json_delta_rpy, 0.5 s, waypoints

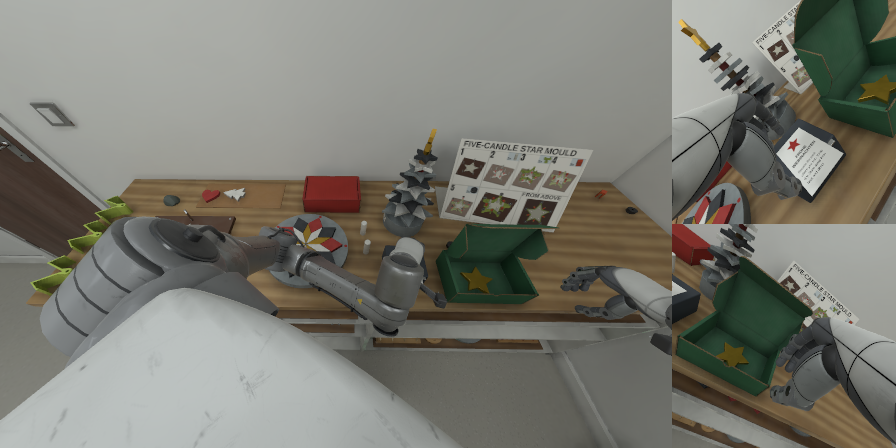R 577 -282 205, 12 8 -99, 84 53 14, 29, tips 15 28 134, 24 74 136, 6 74 135, -12 74 131. L 479 60 132, 20 2 -98, -97 -16 -21, 47, tips 12 -8 134, 16 -94 135, 7 -47 80, -11 -44 71. Base. Head 36 51. Camera 116 42 696, 51 37 -78, 59 -81 0

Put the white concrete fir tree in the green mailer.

{"right": {"position": {"x": -0.1, "y": 0.5, "z": 0.0}, "rotation": {"roll": -0.1, "pitch": 0.0, "yaw": 0.0}, "thumb": {"thumb_x": -0.4, "thumb_y": 0.0, "thumb_z": 0.0}, "index": {"index_x": 0.1, "index_y": 0.4, "index_z": 0.0}}, "left": {"position": {"x": -10.0, "y": 187.6, "z": 1.3}, "rotation": {"roll": -0.3, "pitch": 2.8, "yaw": 5.2}, "thumb": {"thumb_x": 0.4, "thumb_y": -0.2, "thumb_z": 0.0}, "index": {"index_x": 0.0, "index_y": 0.4, "index_z": 0.0}, "middle": {"middle_x": 0.0, "middle_y": 0.0, "middle_z": 0.1}, "ring": {"ring_x": 0.0, "ring_y": -0.2, "ring_z": -0.3}}, "head": {"pan": 0.0, "tilt": -0.1}}
